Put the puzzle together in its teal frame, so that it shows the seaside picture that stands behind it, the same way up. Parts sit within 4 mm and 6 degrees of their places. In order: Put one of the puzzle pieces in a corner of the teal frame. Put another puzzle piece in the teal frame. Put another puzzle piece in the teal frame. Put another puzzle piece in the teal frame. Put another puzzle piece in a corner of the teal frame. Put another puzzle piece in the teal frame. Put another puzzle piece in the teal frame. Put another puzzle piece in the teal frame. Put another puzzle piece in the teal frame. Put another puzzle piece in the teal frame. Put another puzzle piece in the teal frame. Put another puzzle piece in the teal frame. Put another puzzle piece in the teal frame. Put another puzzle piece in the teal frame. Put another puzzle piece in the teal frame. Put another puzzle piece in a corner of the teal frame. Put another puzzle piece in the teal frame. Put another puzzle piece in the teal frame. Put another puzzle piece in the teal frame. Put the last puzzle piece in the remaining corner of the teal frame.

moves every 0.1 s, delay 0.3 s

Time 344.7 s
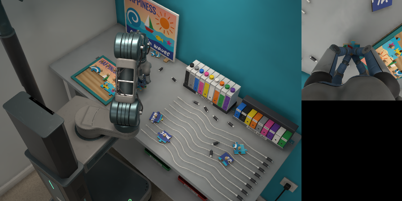C552 R488806521501600501424500565006t500487657i512500657m500512657r486500657e480696464

R433500519500473501500
R441500516500476501500
R452501513500481501500
R467503509501487501500
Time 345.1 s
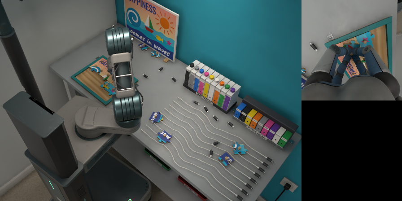C552 R458806529501600500405501530006t500487657i512500657m500512657r486500657e471698473

R480506506501492501500
R491508503
R497510501500499500500
R500509500
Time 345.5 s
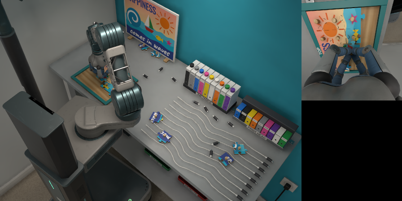C552 R438807535500600500400500502006t500487657i512500657m500512657r486500657e463700482

R501506500
R501504500e500503499
Re500504498
hold
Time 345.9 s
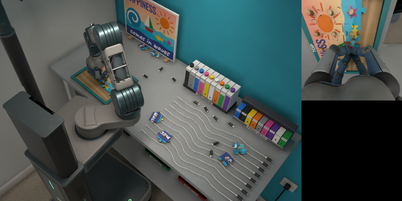C552 R435810536500600500400500498006t500487657i512500657m500512657r486500657e461701485

R500500500
hold
hold
hold
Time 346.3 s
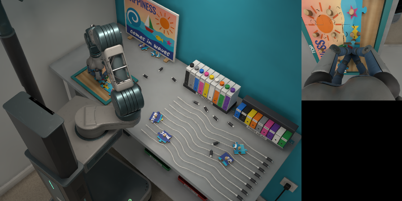C552 R435811536500600500400500499006t500487657i512500657m500512657r486500657e461702484

R500501500
R500503499
R500505498
R500506499
R500506500
R500506500
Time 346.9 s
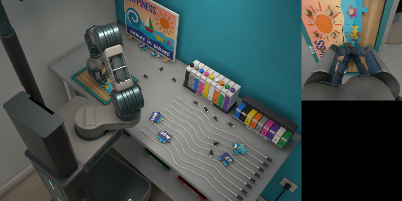C552 R435812536500600500400500499006t500487657i512500657m500512657r486500657e460703485

R500505500
hold
R500501500
hold
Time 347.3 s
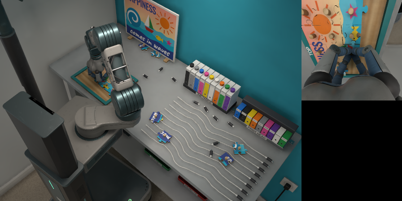C552 R435815536500600500400500499006t500487657i512500657m500512657r486500657e460703486

hold
Rt500505498i492500496m500492496r507500496
Rt500501500i501500500m500501500r499500500
Rt500498500i502500500m500502500r498500500
Rt500496500i504500500m500504500r496500500
hold
Rr498500500
Rt500500499r501500500
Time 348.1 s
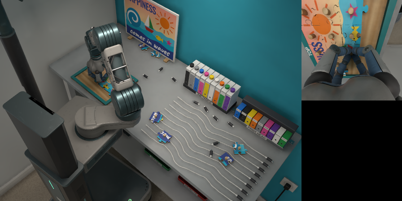C552 R435815536500600500400500499009t500486658i513500658m500514658r485500657e460704486

Rt500501500r501500500
R500497500t500498500i506500500m500506500r498500500
R500492500t500497500i507500500
R503488498t500497500i504500500m500504500r497500500
R508485495500501500500m500501500
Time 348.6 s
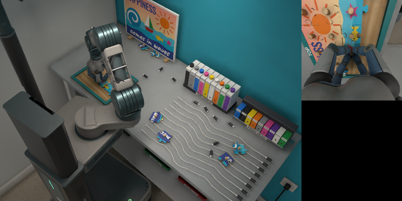C552 R435815536500600500400500499014t500483657i516500657m500516657r483500657e460704486

R518485489500503500500
R528486483500504500500
R540490475500505500500
R550496469500507500500
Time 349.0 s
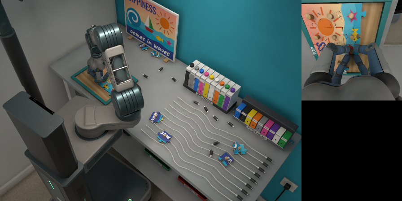C552 R438810534500600500400500500022t500480657i521500657m500521657r480500657e461702483

R557499465499508500500
R559500464499508500500
R560500464500508500500
R560500463500508499500
